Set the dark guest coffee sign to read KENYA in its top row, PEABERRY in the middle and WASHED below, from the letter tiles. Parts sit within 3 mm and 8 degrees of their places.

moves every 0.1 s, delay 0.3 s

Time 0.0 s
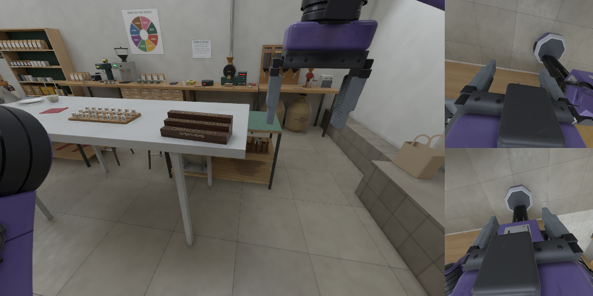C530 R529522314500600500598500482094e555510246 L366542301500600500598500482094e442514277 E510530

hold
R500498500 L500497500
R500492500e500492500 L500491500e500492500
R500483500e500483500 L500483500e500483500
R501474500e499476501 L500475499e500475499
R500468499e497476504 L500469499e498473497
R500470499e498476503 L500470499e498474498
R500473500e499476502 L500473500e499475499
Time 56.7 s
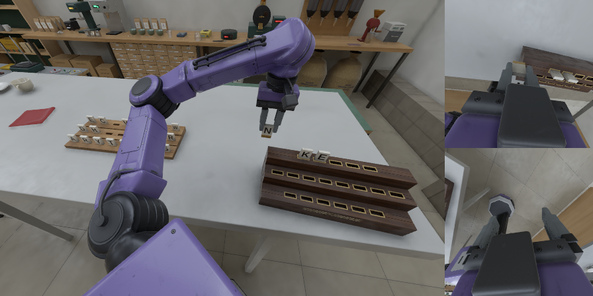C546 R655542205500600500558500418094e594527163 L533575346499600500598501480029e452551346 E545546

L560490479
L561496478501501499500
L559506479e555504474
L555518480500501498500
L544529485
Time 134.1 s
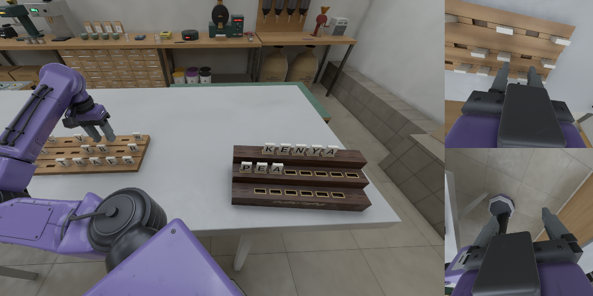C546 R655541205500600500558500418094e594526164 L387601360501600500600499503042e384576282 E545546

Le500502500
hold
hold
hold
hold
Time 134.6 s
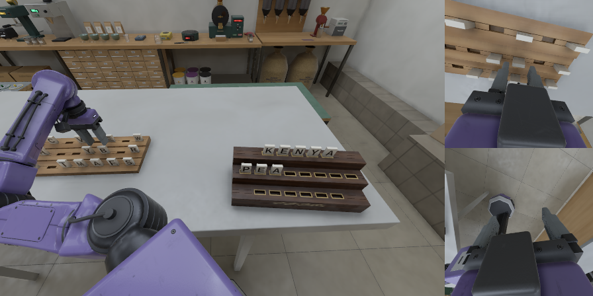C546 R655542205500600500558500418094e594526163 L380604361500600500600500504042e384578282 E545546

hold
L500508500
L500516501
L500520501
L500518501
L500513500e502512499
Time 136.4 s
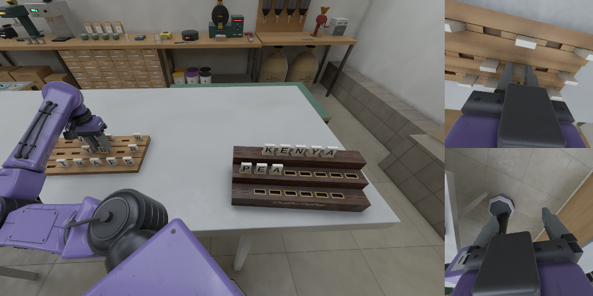C546 R655542205500600500558500418094e594526164 L380613361500600500600500505029e385584282 E545546

L513462499
L529461498e498469502
L544469497500501500500
L557480497
L562489496
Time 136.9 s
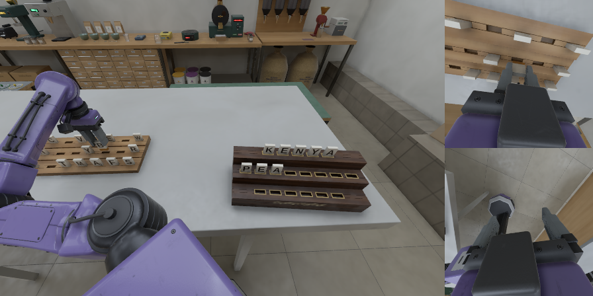C546 R655542205500600500558500418094e594526164 L382604361500600500600500505029e384577282 E545546

L565493496499501499500
L565493496e503485515
L565492496500501499500e504486519
L565491496e505488523
L565491496500501499500
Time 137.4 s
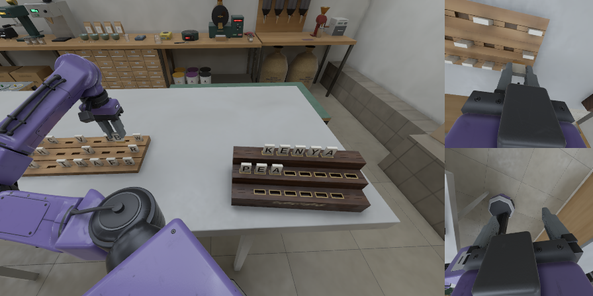C546 R655542205500600500558500418094e594527163 L406595360499600500600501504029e384566283 E545546

L566491496500501499500
L566491496
L566491496500501499500
L565491496
L565491496500501499500e525505553
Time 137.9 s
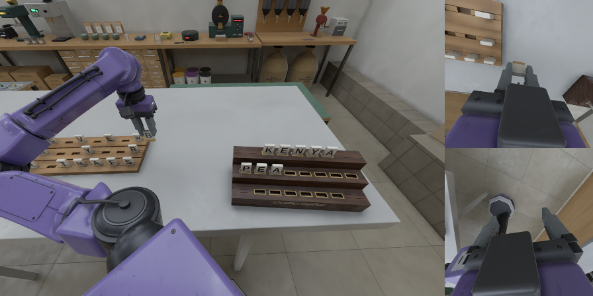C546 R655542205500600500558500418094e594527164 L435590358499600500600501502029e387559294 E545546

L565490494500501499500e531517559
L562490492e538527561
L548492492
L533494493
L523495494
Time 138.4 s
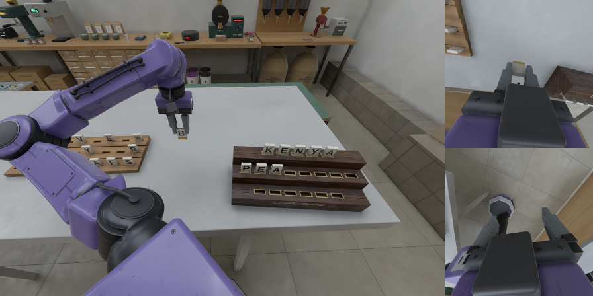C546 R655542205500600500558500418094e594527164 L465586356499600500600501501029e396558316 E545546

L519496493
L519496493
L520497493500501500500
L530493489
L543488483500501500500
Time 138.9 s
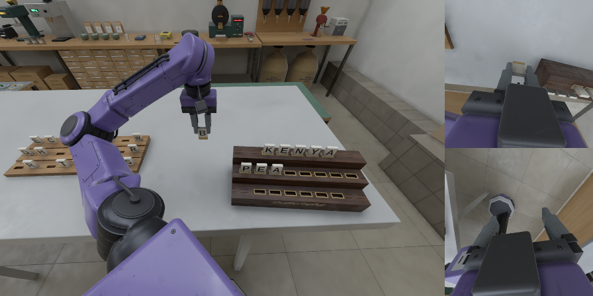C546 R655542205500600500558500418094e594526164 L481583353500600500600500500029e410568333 E545546

L554483478e547480524
L558480476500501500500e550474521
L559481475500501499500e550469515
L559483475e550469510
L559488475500501499500e550469505
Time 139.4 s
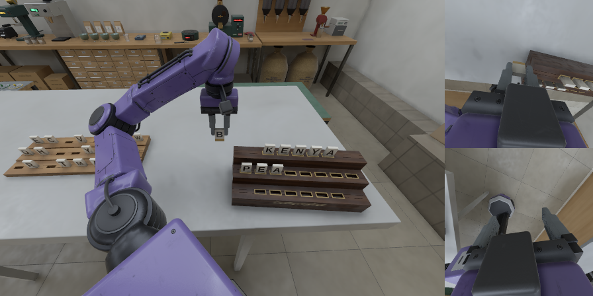C546 R655542205500600500558500418094e594526163 L496580347499600500600501499029e424566341 E545546

L559492475e551470501
L560499475500501498500e549473497
L561505475500502498500e548475493
L555518477e542481492
L547531481e536494495
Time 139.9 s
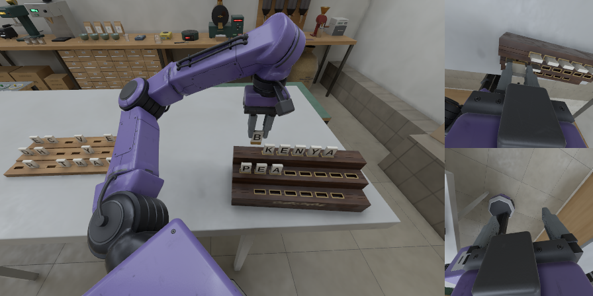C546 R655542205500600500558500418094e594527164 L523573336498600500600502498029e447551346 E545546

L533540487e525509501
L520542493499501498500e515519505
L509534497e506519506
L503524499499502499500
L500513499
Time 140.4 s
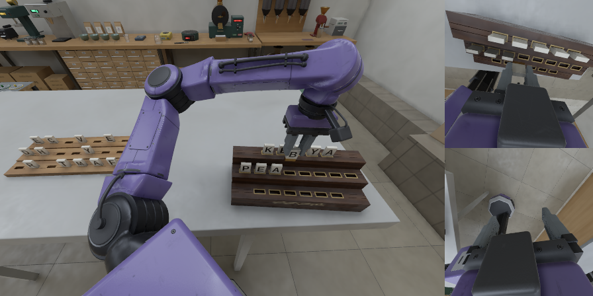C546 R655542205500600500558500418094e594527164 L546582327498600501600502497029e466544344 E545546

hold
hold
hold
hold
hold
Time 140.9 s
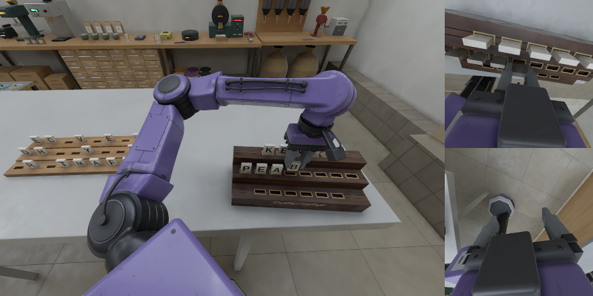C546 R655542205500600500558500418094e594526164 L548592325500600500600500495029e468550345 E545546

L500500500
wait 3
L500501501
L500503501
L500505501
L500506500
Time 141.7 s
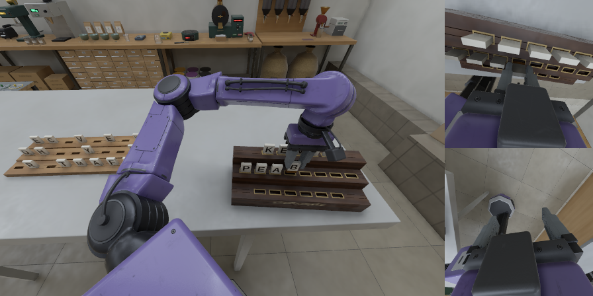C546 R655542205500600500558500418094e594526164 L548592325500600500600500495029e468550345 E545546

L500506500
L500506500
L500506500
L500506500
L500506500
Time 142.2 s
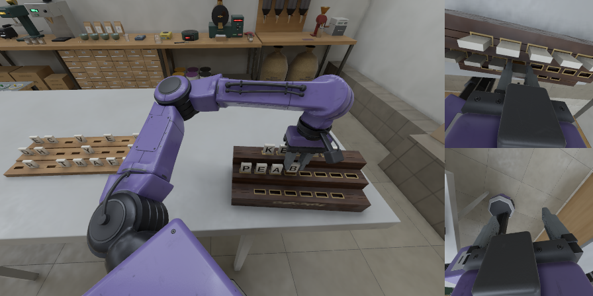C546 R655542205500600500558500418094e594526164 L548594326500600500600500495029e468551345 E545546

L500505500
L499504500
hold
hold
hold
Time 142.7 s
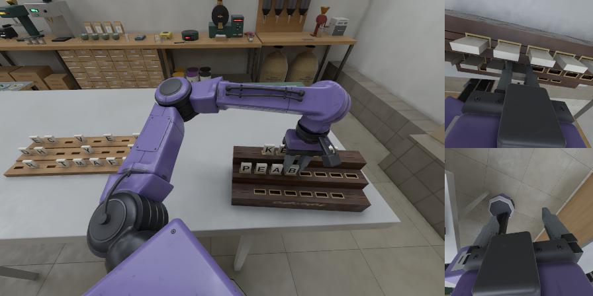C546 R655542205500600500558500418094e594526164 L548597326500600500600500495029e468552346 E545546

L500500501500500500500
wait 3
L500500500500500500510
L500501500500500500507
L500502500
hold
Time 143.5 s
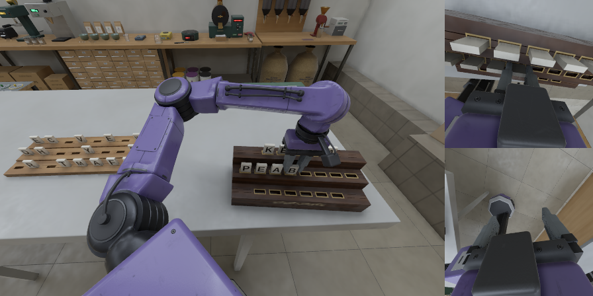C546 R655542205500600500558500418094e594526164 L548597326500600500600500495029e467552346 E545546

L499500499
L499494499
L499485500
L498470501500499500500
L494458503500499500506e496480494
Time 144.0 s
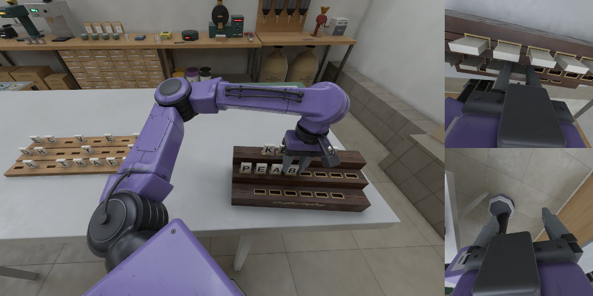C546 R655542205500600500558500418094e594526164 L548597326500600500600500495036e467552346 E545546

L482453507e485481495
L469456512e473484496
L455469518500499500500e459492499
L446482522e450500500
L441496524500499501500e445511501
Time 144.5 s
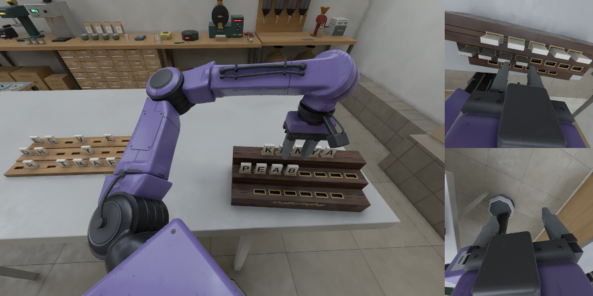C546 R655542205500600500558500418094e594526164 L544582327500600500600500496042e465545344 E545546

L441504524500499501500e444518499
L442512524
L443518523500499501500
L444523523
L444525522500499501500
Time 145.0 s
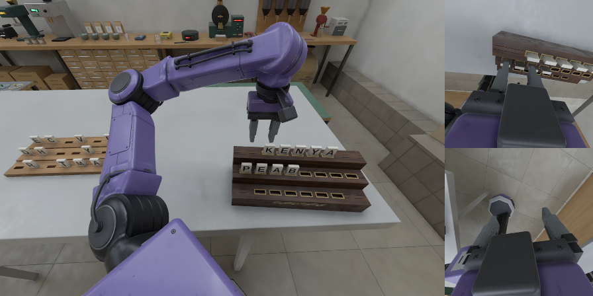C546 R655542205500600500558500418094e594526164 L521576337501600500600499497042e443547344 E545546

L444525523
L443522523500499501500
L442518522
L441514521500499501500
L439512519
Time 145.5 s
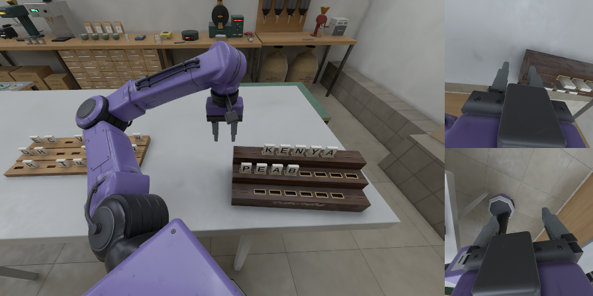C546 R655542205500600500558500418094e594526164 L495586347501600500600499498042e419560338 E545546

L438510517500499501500e467525466
L437509515e470515463
L437508514500499502500e471508461
L437507515e474504461
L437507515500498502500e478501463
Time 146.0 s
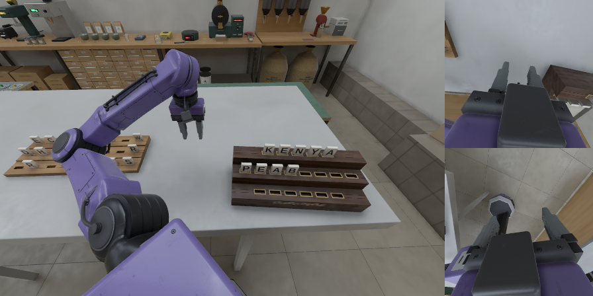C546 R655542205500600500558500418094e594526164 L468592356502600500600498499042e402576325 E545546

L437507515e480499463
L436507514e484498466
L436508514500499501500e487498469
L436507514e490497474
L437507514e492495478
